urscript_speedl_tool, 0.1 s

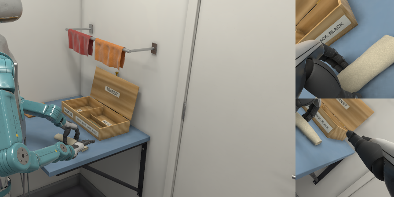R -243 825 1274, 19 91 37, 39 -41 82, 30, tips 56 104 74, 27 144 97, 5 154 102. L -340 861 1502, 0 100 0, -57 0 -82, 56, tips 15 -11 124, 21 -82 126, 4 -82 125. Base. Camera 1675, 3 36 93, 100 -9 0

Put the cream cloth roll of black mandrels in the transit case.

speedl(in_tool([0.000, 0.000, 0.000, 0.00, 0.00, 0.00]), a=5) # right
rq_move(176) # right
set_thumb([0.000, 0.000, 0.000]) # right
set_index([0.000, 0.000, 0.000]) # right
set_middle([0.000, 0.000, 0.000]) # right
speedl(in_tool([0.000, 0.000, 0.000, 0.00, 0.00, 0.00]), a=5) # left
rq_move(129) # left
set_thumb([-0.001, -0.056, 0.000]) # left
set_index([-0.001, 0.046, 0.000]) # left
set_middle([0.000, 0.047, -0.001]) # left
set_base([0.000, 0.000, 0.00])
